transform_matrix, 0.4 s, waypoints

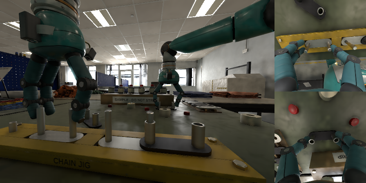R 624 -126 29, 1 0 -100, 19 98 0, 68, tips 0 -36 146, 12 48 147, -12 49 146. L 345 136 61, 1 0 -100, -28 -96 -1, 68, tips 0 36 146, 12 -50 147, -12 -48 146. Base. Camera 184 2 101, 100 3 -5, 3 -100 0
right matrix: -0.982 0.188 0.007 0.624 0.188 0.982 -0.001 -0.126 -0.007 0.000 -1.000 0.029; gripper: 0.068; thumb: 0.000 -0.036 0.146; index: 0.012 0.048 0.147; middle: -0.012 0.049 0.146
left matrix: 0.960 -0.279 0.015 0.345 -0.279 -0.960 0.004 0.136 0.013 -0.008 -1.000 0.061; gripper: 0.068; thumb: 0.000 0.036 0.146; index: 0.012 -0.050 0.147; middle: -0.012 -0.048 0.146
base: 0.000 0.000 0.000

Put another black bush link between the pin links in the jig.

right matrix: -0.982 0.188 0.007 0.624 0.188 0.982 -0.001 -0.125 -0.007 0.000 -1.000 0.031; gripper: 0.051; thumb: 0.000 -0.022 0.144; index: 0.012 0.039 0.147; middle: -0.012 0.039 0.146
left matrix: 0.960 -0.279 0.015 0.345 -0.279 -0.960 0.004 0.135 0.013 -0.008 -1.000 0.062; gripper: 0.053; thumb: 0.000 0.028 0.144; middle: -0.012 -0.037 0.146
